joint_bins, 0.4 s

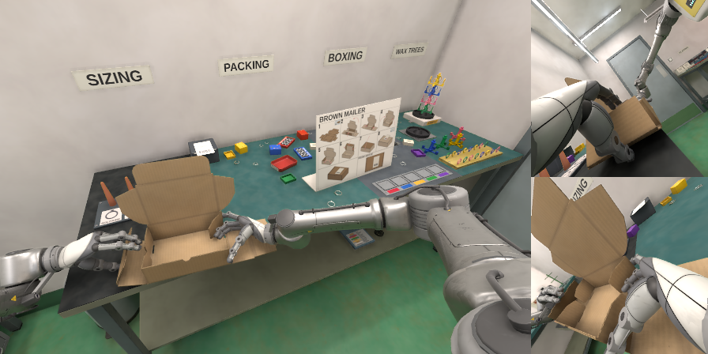R joints 46 56 -72 103 134 5 18, 619 -86 856, -3 97 -26, 99 -1 -14, 104, tips 6 -32 122, 24 144 111, 7 86 135, -7 86 130. L joints 61 45 -107 54 25 80 43, 640 163 878, -6 -79 -62, 5 61 -79, 87, tips 10 1 134, 26 -102 136, 7 -103 135, -11 -44 71. Torso joints 735. Base. Head -23 37. Camera 133 -33 1448, 74 -31 -60, -39 -92 0

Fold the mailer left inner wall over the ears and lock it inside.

128 128 128 128 128 128 128 255 128 128 128 128 128 128 128 128 128 128 128 128 141 137 126 160 130 103 128 214 128 128 128 128 128 128 128 128 128 128 128 128 127 128 128 128 128 128
